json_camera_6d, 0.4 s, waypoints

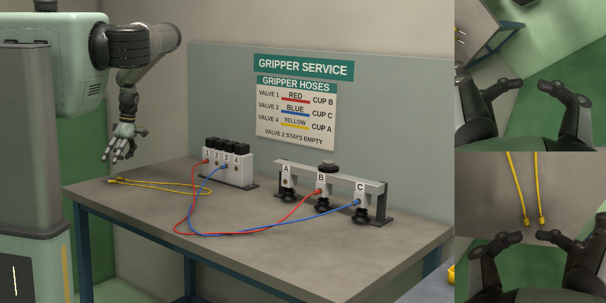R -390 31 2071, -11 98 18, -38 12 -92, 19, tips 0 -21 128, 23 101 130, 0 15 129, -23 101 130. L -771 -104 2013, 11 94 31, -99 14 -7, 21, tips 0 20 129, 23 -101 130, 0 -19 131, -23 -103 129. Base. Camera 645, 0 -97 -25
{"right": {"position": [-0.390, 0.031, 2.071], "rotation": [0.916, 0.173, -0.361, -0.383, 0.121, -0.916], "gripper": 0.019, "thumb": [0.000, -0.021, 0.128], "index": [0.023, 0.101, 0.130], "middle": [0.000, 0.015, 0.129], "ring": [-0.023, 0.101, 0.130]}, "left": {"position": [-0.771, -0.104, 2.013], "rotation": [0.106, 0.303, -0.947, -0.988, 0.135, -0.068], "gripper": 0.021, "thumb": [0.000, 0.020, 0.129], "index": [0.023, -0.101, 0.130], "middle": [0.000, -0.019, 0.131], "ring": [-0.023, -0.103, 0.129]}, "base": [0.000, 0.000, 0.000]}

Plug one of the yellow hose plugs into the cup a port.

{"right": {"position": [-0.405, 0.039, 2.084], "rotation": [0.939, 0.168, -0.300, -0.323, 0.130, -0.937], "gripper": 0.021, "thumb": [0.000, -0.020, 0.129], "index": [0.023, 0.102, 0.129], "middle": [0.000, 0.019, 0.131], "ring": [-0.023, 0.102, 0.129]}, "left": {"position": [-0.770, -0.104, 2.013], "rotation": [0.106, 0.303, -0.947, -0.989, 0.135, -0.068], "gripper": 0.021, "thumb": [0.000, 0.020, 0.129], "index": [0.023, -0.103, 0.129], "middle": [0.000, -0.018, 0.131], "ring": [-0.023, -0.102, 0.129]}, "base": [0.000, 0.000, 0.000]}
